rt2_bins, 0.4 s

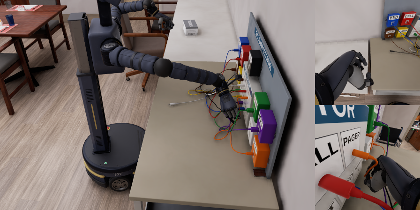R 683 -568 48, 44 -28 -85, -24 -95 19, 0, tips 17 41 108, 19 51 109, 6 44 74, -10 41 66, -22 39 60. L 437 251 224, 4 -50 -87, -100 -7 0, 13, tips 17 -27 107, 17 -67 107, 6 -43 74, -10 -40 66, -21 -39 59. Base. Camera 173 -1664 941, 7 82 -57, 99 -12 -4

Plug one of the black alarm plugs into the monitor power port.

0 133 127 127 128 128 128 255 133 148 107 133 110 108 128 128 126 128 128 126 129 128 126 128 128 128 128 128 128 220 128 128 128 128 128 128 128 128 128 128 128 128 128 128 128 128 128 128
